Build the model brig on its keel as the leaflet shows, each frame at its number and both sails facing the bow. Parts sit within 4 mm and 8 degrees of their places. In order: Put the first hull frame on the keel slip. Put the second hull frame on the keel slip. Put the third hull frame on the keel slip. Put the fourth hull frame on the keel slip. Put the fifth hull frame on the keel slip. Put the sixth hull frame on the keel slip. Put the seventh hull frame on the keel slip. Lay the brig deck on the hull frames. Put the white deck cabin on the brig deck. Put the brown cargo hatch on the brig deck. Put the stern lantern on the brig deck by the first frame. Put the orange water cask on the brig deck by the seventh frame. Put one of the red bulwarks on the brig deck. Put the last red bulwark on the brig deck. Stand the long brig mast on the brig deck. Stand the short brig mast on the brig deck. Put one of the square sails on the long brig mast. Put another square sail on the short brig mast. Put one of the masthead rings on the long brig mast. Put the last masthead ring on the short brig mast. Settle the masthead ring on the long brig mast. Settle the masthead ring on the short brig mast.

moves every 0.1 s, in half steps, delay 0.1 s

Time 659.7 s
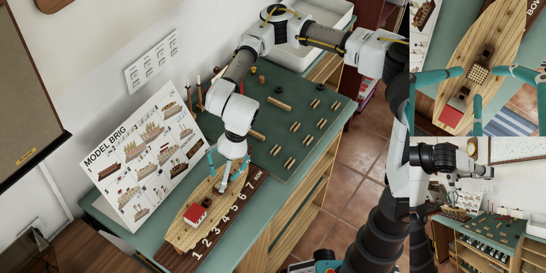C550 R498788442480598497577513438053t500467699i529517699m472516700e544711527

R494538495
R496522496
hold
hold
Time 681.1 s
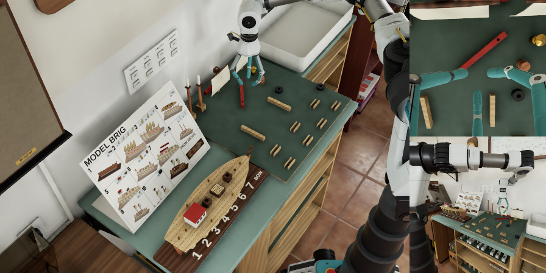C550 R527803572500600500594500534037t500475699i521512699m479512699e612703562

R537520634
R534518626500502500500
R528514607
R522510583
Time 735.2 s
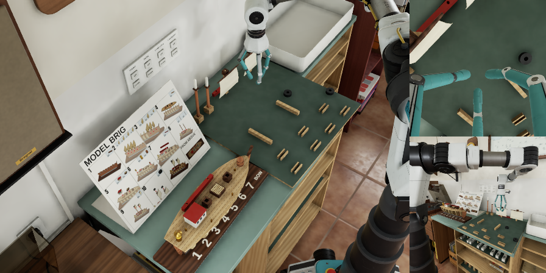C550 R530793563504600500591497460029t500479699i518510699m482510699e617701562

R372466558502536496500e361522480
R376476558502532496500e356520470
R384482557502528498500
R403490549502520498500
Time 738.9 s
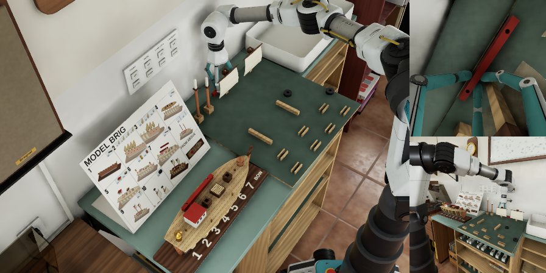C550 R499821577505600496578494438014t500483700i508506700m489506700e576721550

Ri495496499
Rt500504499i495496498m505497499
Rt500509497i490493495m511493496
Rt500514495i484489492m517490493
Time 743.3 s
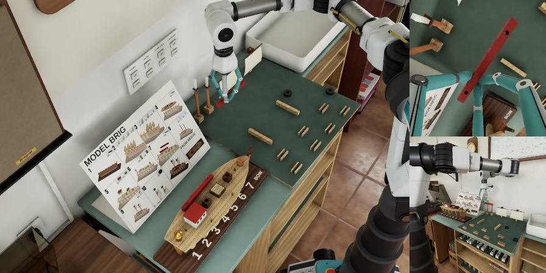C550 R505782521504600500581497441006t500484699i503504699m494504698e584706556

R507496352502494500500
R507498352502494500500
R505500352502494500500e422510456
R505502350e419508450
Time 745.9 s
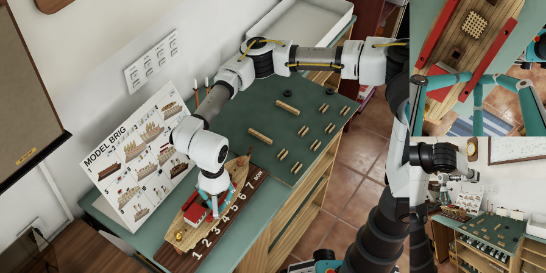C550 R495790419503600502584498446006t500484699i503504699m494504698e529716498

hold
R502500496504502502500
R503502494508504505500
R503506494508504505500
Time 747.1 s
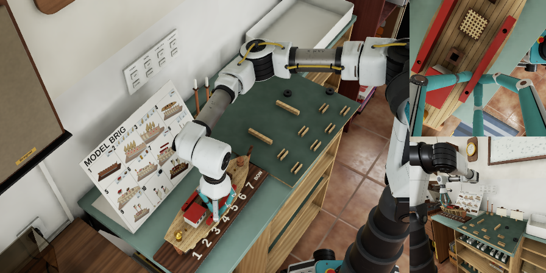C550 R494794419501600505583502444006t500484699i504503699m495504698e528717497

R502514498
R502510498i489486494
R502508498
hold
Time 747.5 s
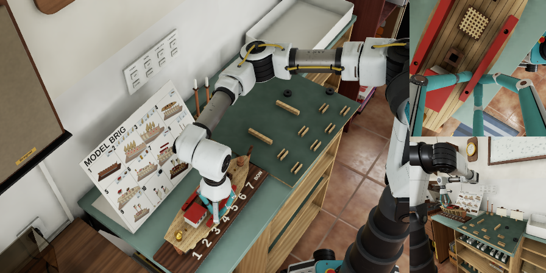C550 R494796419501600505583502444006t500484699i503503699m495504698e528719496

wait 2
R502496498
R502486498
R502474498
R502464498
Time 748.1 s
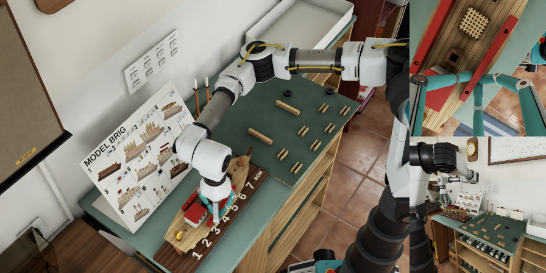C550 R494795419501600506583502444006t500484699i504504699m495504698e528718496

R502468498
hold
hold
hold
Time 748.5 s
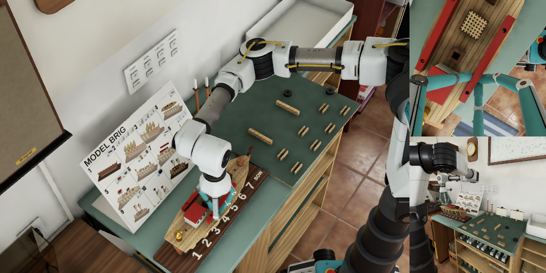C550 R494791419501600505583502444006t500484699i504504699m495504698e528716497

hold
R502498498498504500500
R502498500496508502500
hold
R502502500498506502500
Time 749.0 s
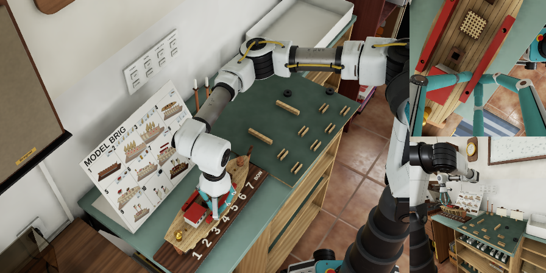C550 R494791419501600504582502442006t500484699i504504699m495504698e528716497

R502506498
R502508498
R502510498i488487493m512491494
R502510498
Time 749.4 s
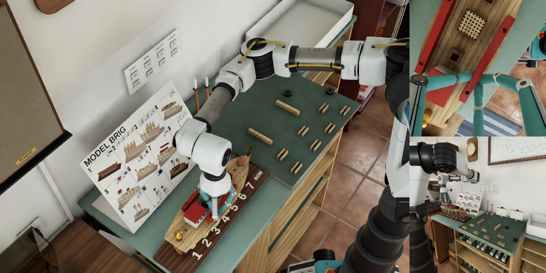C550 R494792419500600503580502441006t500484699i504504699m495504698e529717498

R502512498
R502514498
R502514498
R502512498
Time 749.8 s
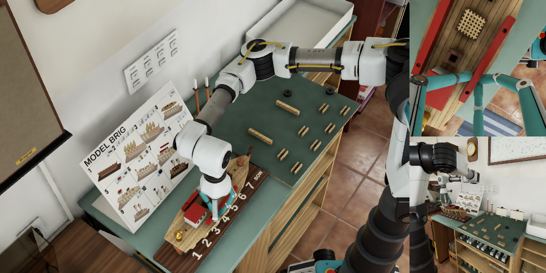C550 R494795419500600503580502441006t500484699i504504699m495504698e529719498

R502510498
hold
R502504498
hold
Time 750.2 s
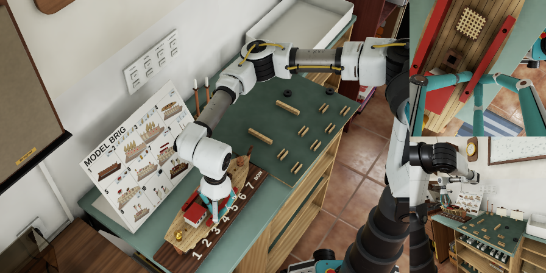C550 R494796419500600504580502441006t500484699i504504699m495504698e529719498

hold
hold
Rt500511497i491491496m509493496
Rt500504499i497497499m503498499
Rt500499500i501500500m499500500
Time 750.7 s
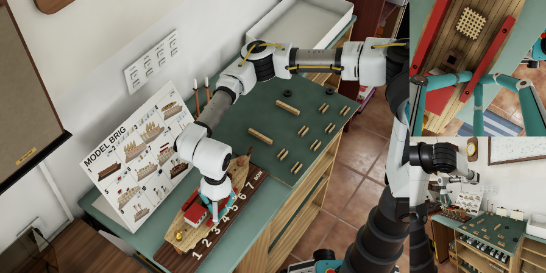C550 R494797419500600503580502441006t500484699i504504699m495504698e529719498

Rt500499500i501500500m499500500
Rt500498500i502500500m499501500
Rt500498500i502501500m498501500
Rt500495500i507503500m493504500
Rt500494500i514507500m491504501
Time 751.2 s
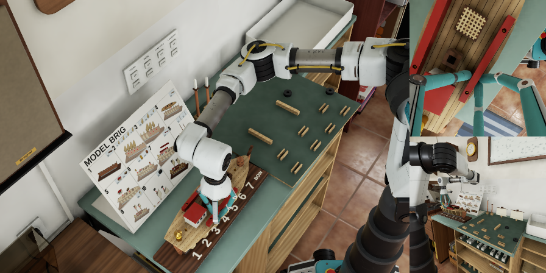C550 R494797419500600503580502441011t500481699i506505700m493506698e529719498

Rt500497500i511505500m492503501
Rt500501500i506502500
Rt500503500m497501501
hold
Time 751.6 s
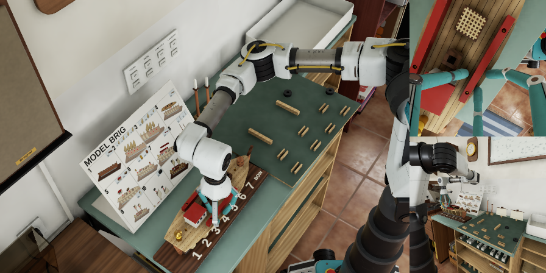C550 R494797419500600503580502441030t500477699i518511700m484510699e529719498

hold
hold
R502478496
R502460498
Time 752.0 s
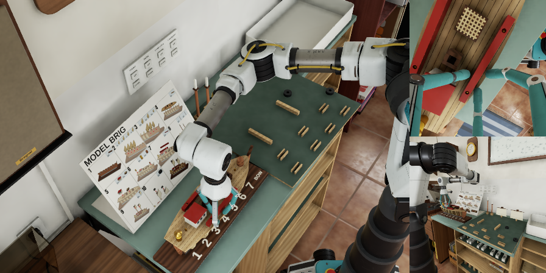C550 R494797419500600503580502441029t500479699i518511700m483510700e529719498

R500450498
R502456504t500498500i502501500m497501500
R500458520
R496456538m498501500
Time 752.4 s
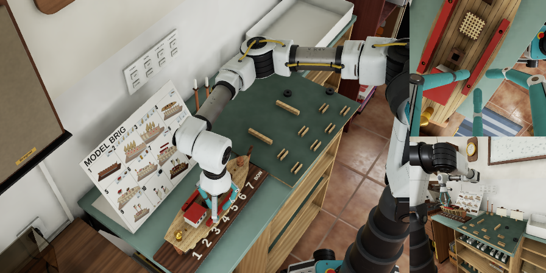C550 R494790419500600503580502441032t500478699i519511700m481511700e529716498

R491448567
R489446593
R487448615
R486454625
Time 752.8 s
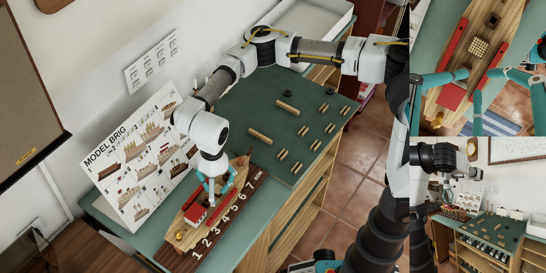C550 R493782431500600503580502440034t500477699i520512700m480511700e531713506

R485460631500502500500
R485468633
R485474635
R485478635500502500500
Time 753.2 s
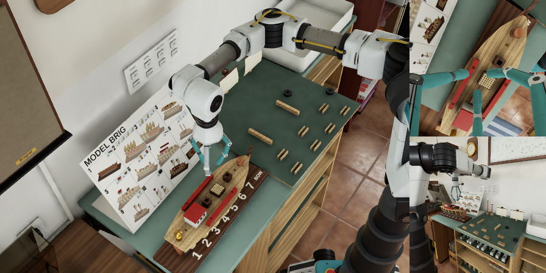C550 R490776452500600503580502440034t500477699i520512700m480511700e539709521

R485478635498502500500
R485480635
R486480637498502500500
R486480637500502500500
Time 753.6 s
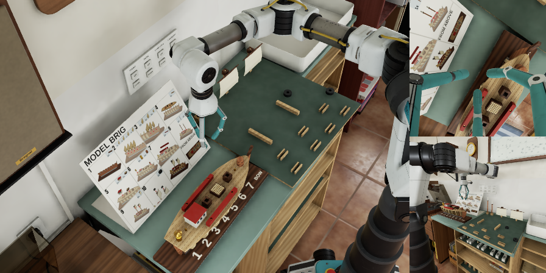C550 R487773475500600501579501439034t500477699i520512700m480511700e549707533

R485478635500504500500e557482550
R485478635
R483478635
R483480635500502500500
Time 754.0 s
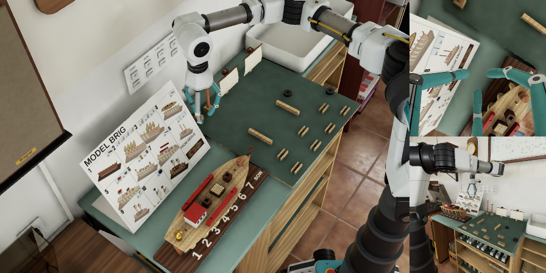C550 R483770500501600501578500438034t500477699i520512700m480511700e560704543

R483480635
R483480635500502502500
R483482631
R484484623
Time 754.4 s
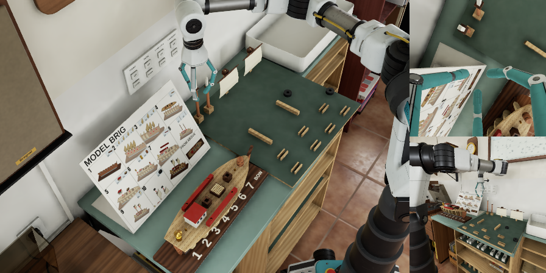C550 R480767520501600500578500437034t500477699i520512700m480511700e564703546

R488488601
R492490578
R495492546
R500494522
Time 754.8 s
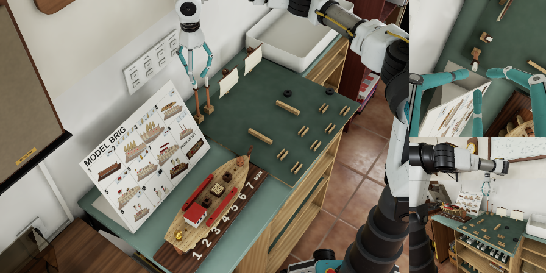C550 R478766536500600500578500437034t500477699i520512700m480511700e566702547

hold
R502496498
hold
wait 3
R503496494
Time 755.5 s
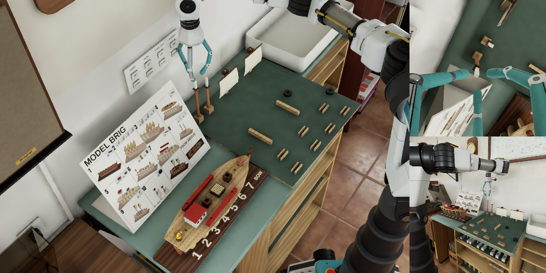C550 R478765538500600500578500437034t500477699i520512700m480511700e566702547

hold
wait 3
R500506500
R498518502498502500500
R498544502
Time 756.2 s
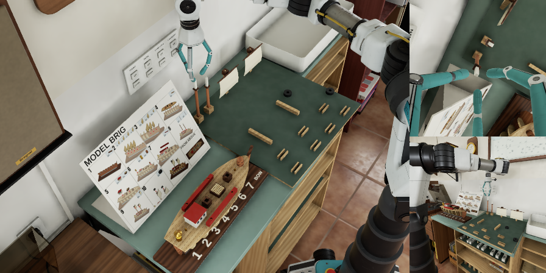C550 R478765538500600500578500437034t500477699i520512700m480511700e566702547

R500566500
R502580498500500500500
R502578496
R502568496
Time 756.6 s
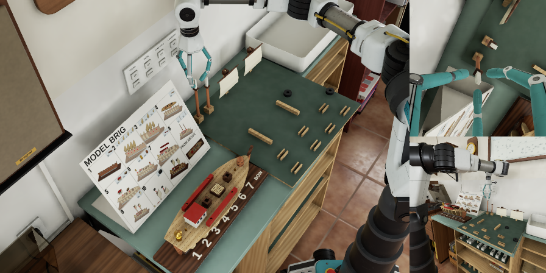C550 R477775539500600499577499436034t500477699i520512700m480511700e566705547

R502558496
R502544498
R502532498
R502516498
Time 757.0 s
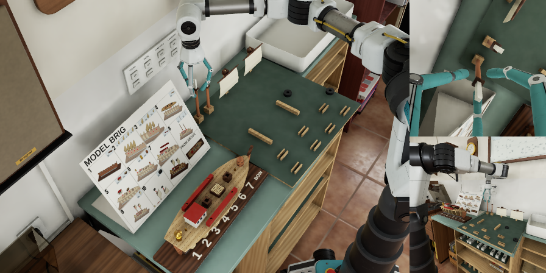C550 R477785538500600500577499437034t500477699i520512700m480511700e566709547

hold
hold
Rt500503500i497498500m503499500
Rt500508500i492496500m508496500
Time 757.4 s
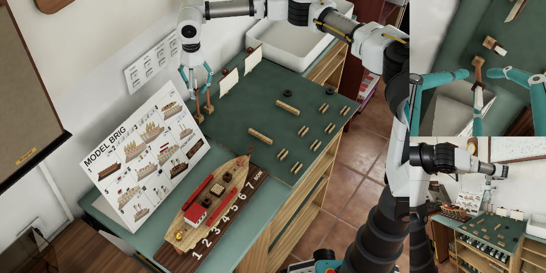C550 R477788539500600500577500437034t500477699i520512700m480511700e566710547

Rt500512500i489494500m511494500
Rt500504499i495497498m505497498
Rt500513495i484490493m516490493
Rt500501500i499499500m501499500
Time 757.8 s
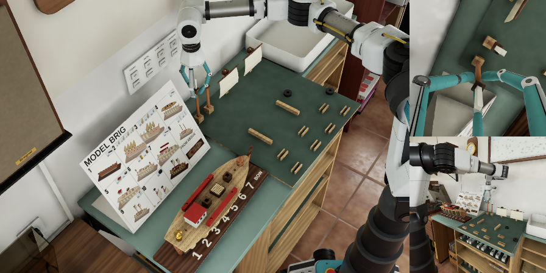C550 R477788539500600500577500437012t500487699i510506698m490506698e566710547

Rt500509498i489494497m511494497
Rt500519493i476486489m524486489
Rt500525489i469482483m531482483
R502490496t500522490i473484485m527484485
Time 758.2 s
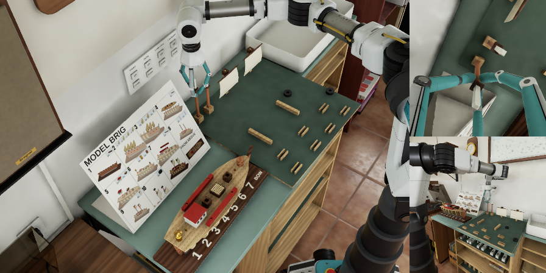C550 R477788539500600500577500437005t500490698i507504698m493505698e566710547

R502482496t500519492i477485487m524485487
R502470496t500518493i478486488m523485488
R502462498t500517493i479486489
R502456498m522485488
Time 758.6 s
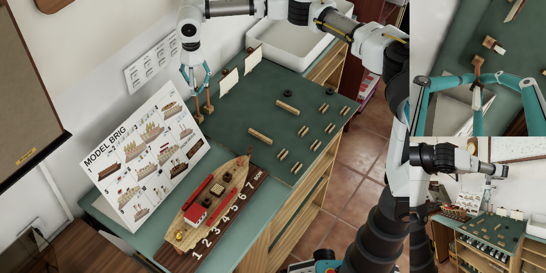C550 R477786538500600500577500437004t500491698i506505698m493505698e566710547

R502454498e498480500
R502464498
hold
Rt500519493i478485488m523485488
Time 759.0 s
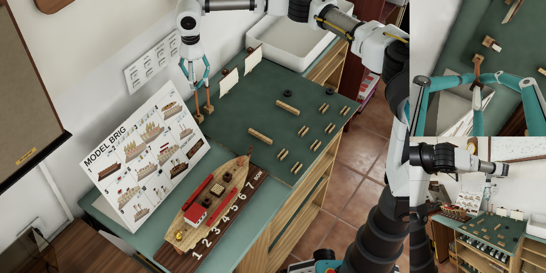C550 R477780538500600500577500437004t500490698i506504698m493504698e566707547

hold
hold
R511490475
R517480449
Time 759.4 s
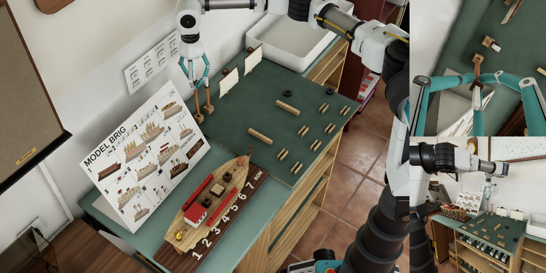C550 R477779539500600500577500437004t500490698i506504698m493504698e566706547

R524468416t500518493i479486489m522485488
R529460394500498500500
R528454376
R525450370
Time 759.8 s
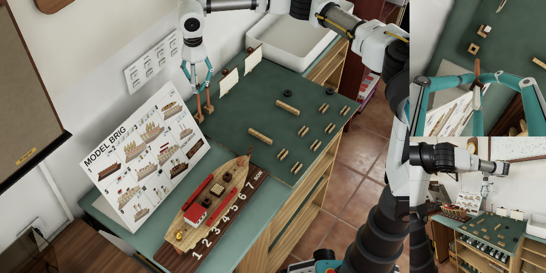C550 R480774526500600500578500437004t500490698i506504698m493504698e567705548

R519448365500498500500
R514448363500498500500
R508452362
R504456360500496498500
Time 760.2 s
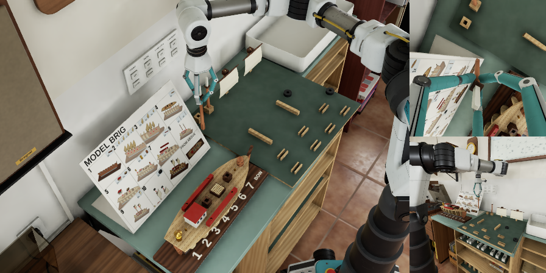C550 R483768507500600500578500438004t500490698i506504698m493504698e563704545

R502460359e442486454
R502464358498496500500
R506466358
R510468358498498500500
